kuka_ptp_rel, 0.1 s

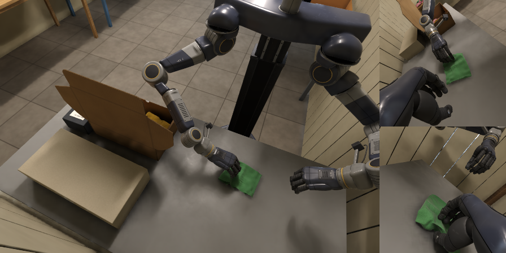R joints 41 67 -111 85 135 -35 -85, 421 11 806, 0 38 -92, 0 92 38, 24, tips 15 27 124, 21 66 125, 4 65 125, -13 66 122, -28 68 109. L joints 65 67 -69 89 100 -92 -62, 444 254 943, 0 0 -100, -10 100 0, 24, tips 15 -27 124, 21 -66 126, 4 -67 125, -13 -67 121, -27 -69 110. Torso joints 549. Base. Camera 858 -24 1642, -55 -21 -81, -40 92 4

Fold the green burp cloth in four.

R: PTP_REL {A1 -0.63, A2 1.29, A3 -0.63, A4 0.45, A5 -0.56, A6 0.69, A7 1.50}
R: GRIP(25.7)
R: SET_thumb({thumb_x 0.2, thumb_y 1.0, thumb_z -0.3})
